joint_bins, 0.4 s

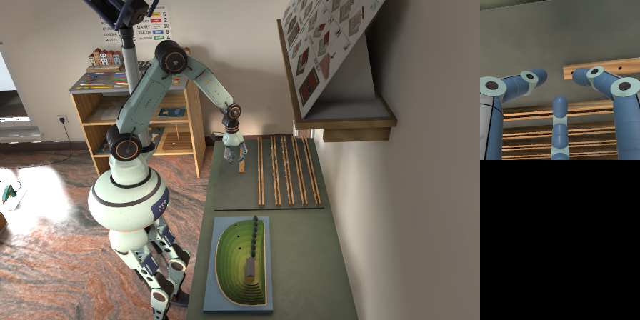R joints -41 30 115 -6 32 -22, 334 295 938, 1 -1 -100, 37 93 0, 32, tips 0 -25 147, 21 12 147, -21 12 147. Torso joints 320. Base. Camera 821 -1022 1909, -27 77 -57, 95 29 -6

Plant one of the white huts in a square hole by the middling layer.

91 146 110 126 130 148 59 128 128 128 128 128 128 128 128 128 128 128 128 128
